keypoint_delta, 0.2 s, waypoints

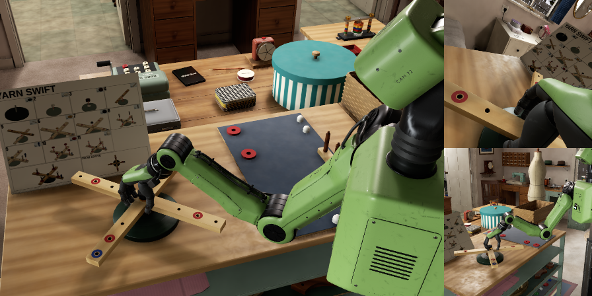R -210 848 878, -4 100 -6, -88 -1 48, 45, tips 17 17 124, 21 77 125, 4 77 125, -13 78 122. Base. Camera 947, 0 60 80, 100 -1 0

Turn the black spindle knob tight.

R509501526500500491499501506t499499500i500500500m500500500r500500500 B500500500
